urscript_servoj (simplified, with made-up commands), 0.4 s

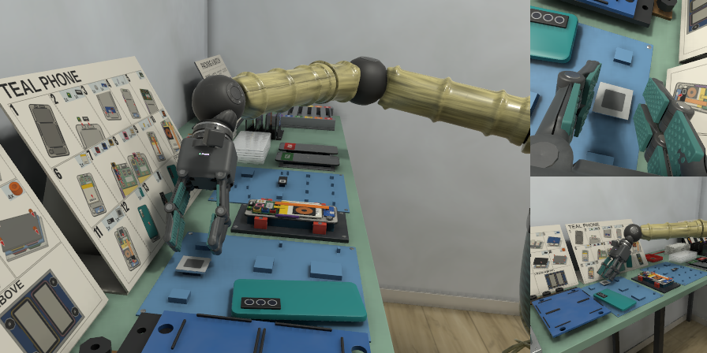R joints 99 2 88 83 -54 -52 -39, 639 414 49, -26 65 -71, 94 35 -2, 47. Torso joints 442. Camera 309 859 338, 42 -84 -34, -89 -46 4
servoj([1.7233, 0.0373, 1.5303, 1.4487, -0.9338, -0.9092, -0.6873])
rq_move(148)
set_torso([0.442])

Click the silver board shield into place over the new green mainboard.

servoj([1.7185, 0.0401, 1.5233, 1.4536, -0.9361, -0.9015, -0.6907])
